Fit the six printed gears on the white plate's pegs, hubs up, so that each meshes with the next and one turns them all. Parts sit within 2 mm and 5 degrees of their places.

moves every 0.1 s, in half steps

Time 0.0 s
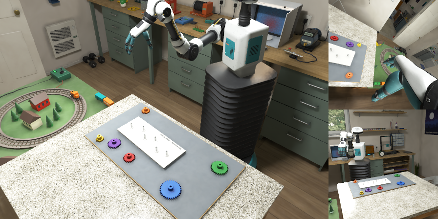C538 R468634541501600500408500461096t515488623i521606624m504606625r487607622l472604602e532649568

R503496498
hold
Ri501500500r500489501l500498501
R503498501i502500500m501500500r500458494l502476507
Ri502500500m502500500r502437467l506446496
Rm502500500r503450448l507440468
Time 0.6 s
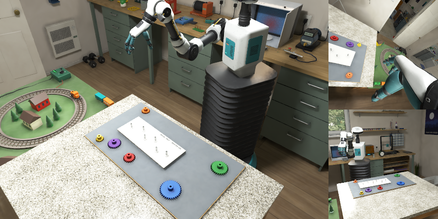C538 R468634541501600500408501461096t515488623i523605624m505606625r488561613l474576609e531650568

Rl505463455
Rl501490465
Rl500500486
R503496498r500501495l500501494
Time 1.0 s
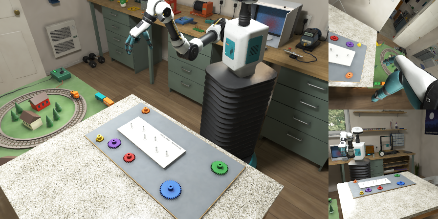C538 R468634541501600500408501461096t515488623i523606624m506606625r490539571l478539563e531650568

R503492498
R504478500e501482502
R505462501e505466504
R507446500499500503500e506450506
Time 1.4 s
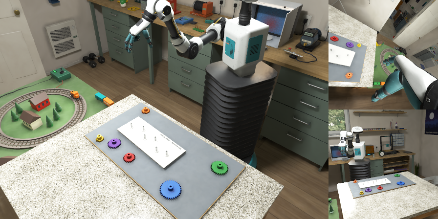C538 R468631541500600500408500461096t515488623i523606624m506606625r490540566l479539560e532646568

R506440499e504442507
R503448498e504446507
R502448499e502446508
R502458499e504454507
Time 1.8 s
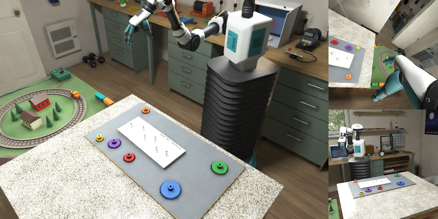C538 R469621541500600500408500461096t515488623i523606624m506606625r490540566l479539560e533635569

R502458499e503454505
R502458499e503454505
R502452499500500500500e503450505
R503452498e503450505
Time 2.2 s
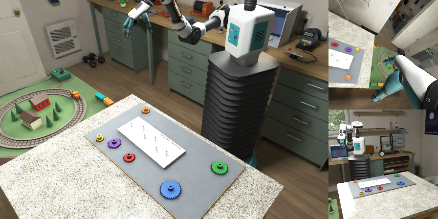C538 R468613541500600500408500461096t515488623i523606624m506606625r490540566l479539560e533626570

R503452498e502450503
R503458498e502456503
R502460499e502458503
R502466499e504464502
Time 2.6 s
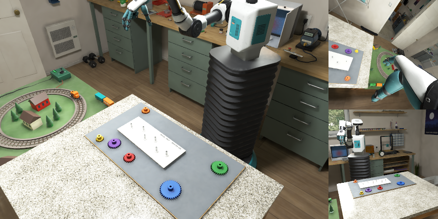C538 R468604541500600500408500461096t515488623i523606624m506606625r490540566l479539560e534617571

R502478499e503476501
R503492498
hold
hold
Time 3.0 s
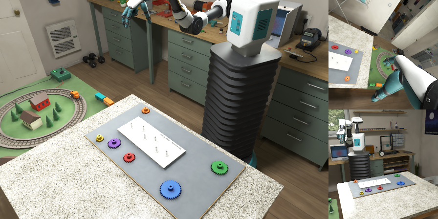C538 R468602541500600500408500461096t515488623i523606624m506606625r490540566l479539560e535614571

hold
hold
hold
B500501505
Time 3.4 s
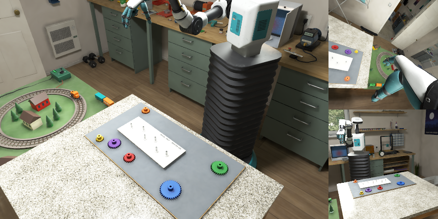C538 R468602541500600500408500461096t515488623i523606624m506606625r490540566l479539560e535614571

B500503514
B500505526
B499507536
B499508547
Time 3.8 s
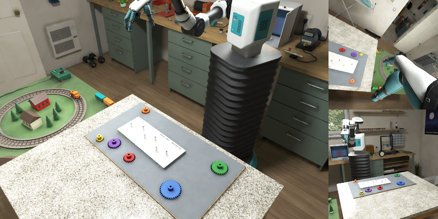C538 R473602527500600500411500454096t515488623i523606624m506606625r490540566l479539560e537614564

B499510556
B499512564
B498513571
B498514576
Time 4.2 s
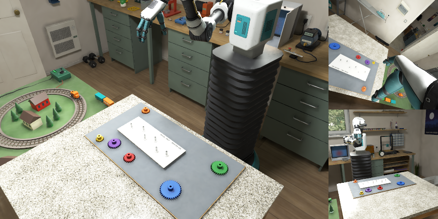C538 R490602498500600500422500438096t515488623i523606624m506606625r490540566l479539560e545614547

B498515580
B498515583
B497515584
B497515584
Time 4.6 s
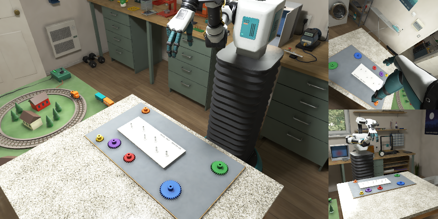C538 R518602467500600500438500421096t515488623i523606624m506606625r490540566l479539560e560614527

B498515583
B498515580
B498514577
B498513570
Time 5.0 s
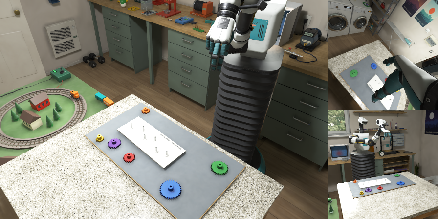C538 R551602444500600500457500409096t515488623i523606624m506606625r490540566l479539560e579614512

R504496502500500500500 B499511563
B499510555
B499508545
B499507535
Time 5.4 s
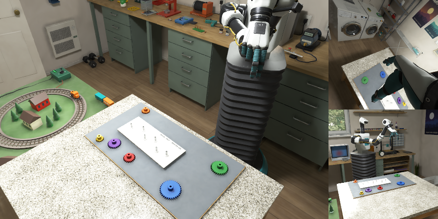C538 R574602434500600500470500405096t515488623i523606624m506606625r490540566l479539560e594614504

B500505525
B500502513
hold
hold
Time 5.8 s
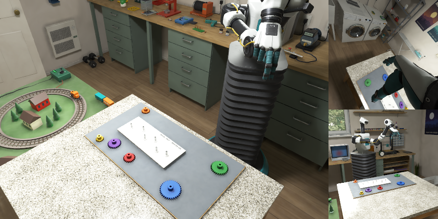C538 R582602431500600500475500403096t515488623i523606624m506606625r490540566l479539560e598614502

hold
hold
hold
hold
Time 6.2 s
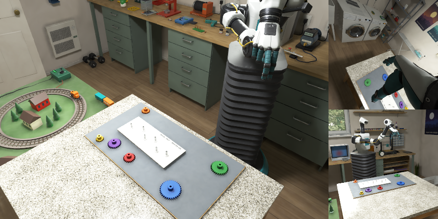C538 R581602431500600500475500403096t515488623i523606624m506606625r490540566l479539560e598614502

R492542495500496500500t500511501i500485501m500488500
R480586491500492500500
R471618487500490500500t500514501i500488500m500488500
R471614487500490500500t500512500i501489500m500488500
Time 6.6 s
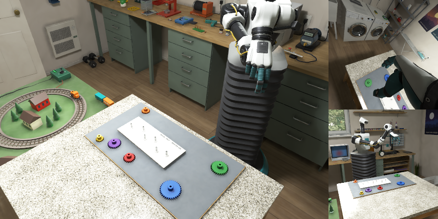C538 R577618429500600500480500402075t515502624i523590625m506593625r490540566l479539560e597624503

R472610489500492500500t500512500i501488500m500488500
R475608489500492500500t500511500i500488500m500488500
R475608489498492501500t500511500i500488500m500488500
R477604488498490501500t500510500i500495500m500488500
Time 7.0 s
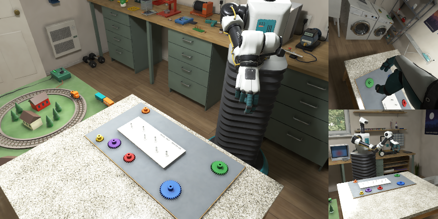C538 R571640426500600500485500401044t515516625i524574626m506577625r490540566l479539560e594639507

R475602489498492501500t500509500i500495500m500495500
R475602489500492500500t500503500m500496500
R475602489500492500500t500499500i500499500m500499500
R477598488500492500500t500503499i500497499m500496499r500500499l500500499
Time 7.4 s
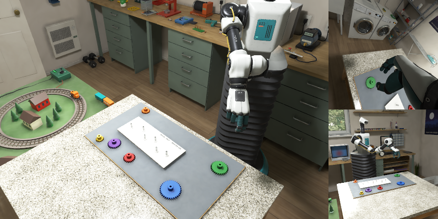C538 R566661424500600500491500400036t515520625i524571626m506571625r490540566l479539560e590649512

R478596490500492500500t500501500i500499500m500499500r500500499l501500500
R479590489498492501500t500505499i500498499m500498499
R479590492498492501500t500501500i500501500m500501500r500500501
R480588491498492501500
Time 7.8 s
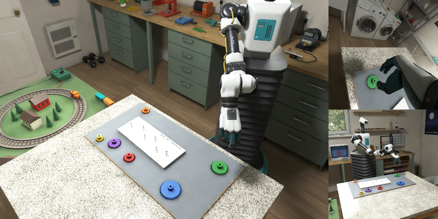C538 R561679422500600500497500400031t515524624i524570625m506570625r490540566l479539560e586655516

R480584491498494501500
R480580491500494500500
R481576492500494500500t500499500
R483568491498494501500
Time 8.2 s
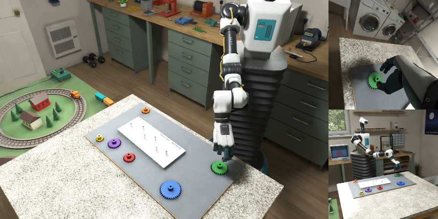C538 R557695419500600501501501400032t515523624i524570625m506571625r490540567l479539560e582657517

R487560494498494501500
R488550496
R495528499
R500510500
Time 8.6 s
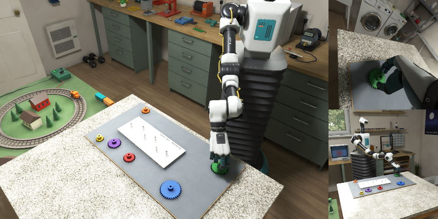C538 R555704418500600500503500400033t515523624i524570625m506571625r490540567l479539560e579656517

hold
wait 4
R504494502
R505492504
hold
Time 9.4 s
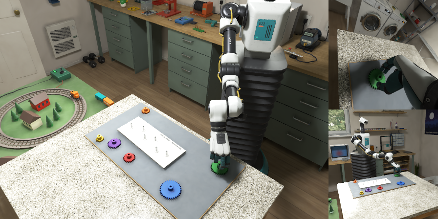C538 R555704418500600500503500400033t515523624i524570625m506571625r490540567l479539560e579656517

R504496502
hold
hold
R499500498
R498504497
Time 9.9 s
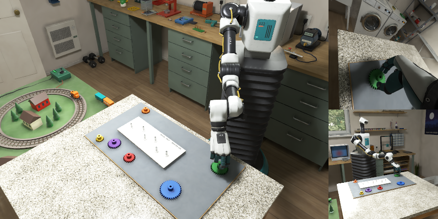C538 R555704418500600500503500400033t515523624i524570625m506571625r490540567l479539560e579656517

R498512497
R500518500
R501518502
R501514502
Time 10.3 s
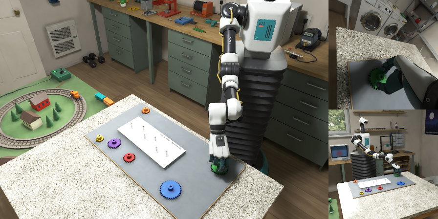C538 R554708418500600500503500400033t515523624i524570625m506571625r490540567l479539560e579655516

hold
hold
hold
Rt500504500i500496500m500496500
hold
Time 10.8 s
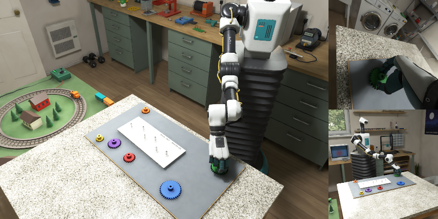C538 R554709418500600500503500400031t515523624i524570625m506570625r490540567l479539560e579655516

Rt500504500i500496500m500496500
Rt500503500i500496500m500496500
Rt500503500i500496500m500496500
Rt500503500i500496500m500496500
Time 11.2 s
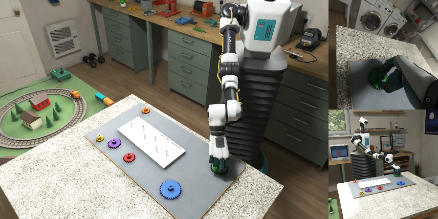C538 R554709418500600500503500400021t515528624i524564625m506564625r490540567l479539560e579655516

Rt500503500i500496500m500496500
Rt500504500i500496500m500496500
Rt500499500i499500500m501500500
Rt500505499i499499499m500498499r500500499l500500499
Rt501511497i499496499m500496498r500500497l500500497
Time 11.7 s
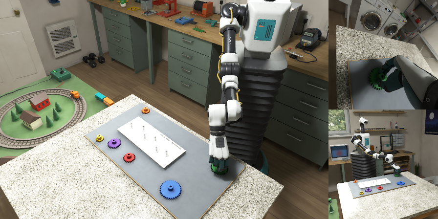C538 R554709418500600500503500400018t515529624i523562625m506562625r490540566l479539560e579655516

Rt501515496i499494498m499494497
R504492502t501513496r500500497l500500497
R504472502t501513496i499493497m500493497r500500497l501500498
R499446503i499493498r500500497l501501498
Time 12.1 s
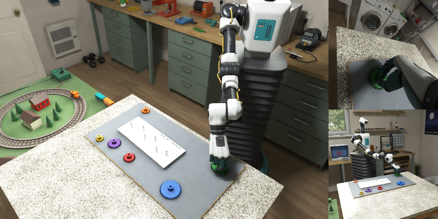C538 R555708418500600500503500400015t515531624i523561625m506561625r490540562l479539556e579656517

R482432513500504500500r500500497l500501498
R462438525500512500500r500500497l500500498
R434454542500522500500l500500498
R416470551500528500500r500501498l500501498
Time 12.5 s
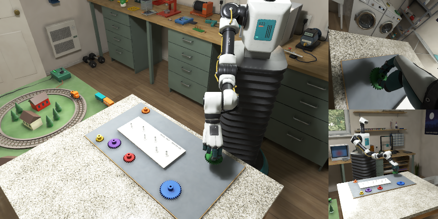C538 R545696423500600500493500400015t515531624i523561625m506561625r491540559l479540553e576658519

R402482559500532500500
R402488559500532500500
R402492559502532499500r499501499l500501499
R404494558500532500500
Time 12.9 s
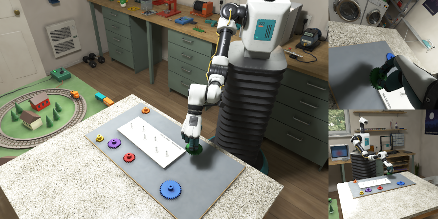C538 R526694434500600500472500404015t515531624i523561625m506561625r490541557l478542552e567664526

R402496559500532500500
R404498558500532500500r500501499
R404498558501530502500
R402500559501532502500
